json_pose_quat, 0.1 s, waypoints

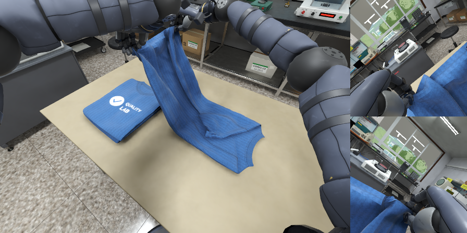R 805 -95 307, 42 37 -83, 62 55 56, 0, tips 18 51 119, 24 59 126, 4 55 125, -13 51 122, -28 52 109. L 643 59 308, 21 19 -96, -71 -64 -28, 0, tips 18 -53 118, 22 -63 127, 4 -56 125, -13 -50 122, -28 -52 109. Base. Head -7 49. Camera 128 -9 546, 66 -8 -75, -12 -99 0
{"right": {"position": [0.805, -0.095, 0.307], "rotation": [0.120, 0.390, 0.873, 0.268], "gripper": 0.000, "thumb": [0.018, 0.051, 0.119], "index": [0.024, 0.059, 0.126], "middle": [0.004, 0.055, 0.125], "ring": [-0.013, 0.051, 0.122], "little": [-0.028, 0.052, 0.109]}, "left": {"position": [0.643, 0.059, 0.308], "rotation": [0.129, -0.904, 0.403, -0.057], "gripper": 0.000, "thumb": [0.018, -0.053, 0.118], "index": [0.022, -0.063, 0.127], "middle": [0.004, -0.056, 0.125], "ring": [-0.013, -0.050, 0.122], "little": [-0.028, -0.052, 0.109]}, "base": [0.000, 0.000, 0.000], "head": [-0.121, 0.850]}

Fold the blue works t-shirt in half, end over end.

{"right": {"position": [0.788, -0.114, 0.305], "rotation": [0.119, 0.391, 0.874, 0.263], "thumb": [0.021, 0.075, 0.104], "index": [0.019, 0.033, 0.114], "middle": [0.004, 0.045, 0.120], "ring": [-0.013, 0.050, 0.122]}, "left": {"position": [0.624, 0.041, 0.307], "rotation": [0.125, -0.905, 0.403, -0.058], "thumb": [0.020, -0.074, 0.104], "index": [0.020, -0.033, 0.114], "middle": [0.005, -0.045, 0.119], "ring": [-0.013, -0.051, 0.122], "little": [-0.028, -0.053, 0.109]}, "base": [0.000, 0.000, 0.001], "head": [-0.104, 0.850]}
